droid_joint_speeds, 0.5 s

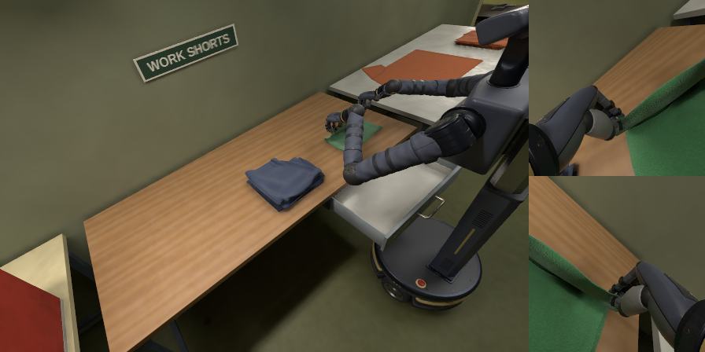R joints 52 36 -59 105 23 -71 54, 619 -133 219, 23 2 -97, 97 9 23, 0, tips 15 36 123, 22 51 126, 3 51 126, -13 47 122, -28 49 109. L joints 43 26 -47 105 14 -78 46, 614 102 218, 23 -2 -97, -97 7 -23, 0, tips 14 -35 124, 21 -51 126, 2 -48 127, -12 -47 122, -28 -49 110. Torso joints 656. Base. Camera -119 998 1013, 63 -35 -69, -61 -78 -16

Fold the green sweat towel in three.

[-0.28, 0.12, -0.04, 0.28, -0.39, 0.06, 0.23, 1.00, 0.000, 0.002, -0.001, 0.001, 0.000, -0.002, 0.000, -0.002, 0.000, 0.000, 0.000, 0.000, 0.000, 0.000, 0.000, -0.29, 0.11, -0.06, 0.28, -0.33, 0.10, 0.18, 1.00, 0.000, 0.000, 0.000, 0.000, 0.000, 0.000, 0.000, 0.000, 0.000, 0.000, 0.000, 0.000, 0.000, 0.000, 0.000, 0.000, 0.000, 0.000, 0.000]
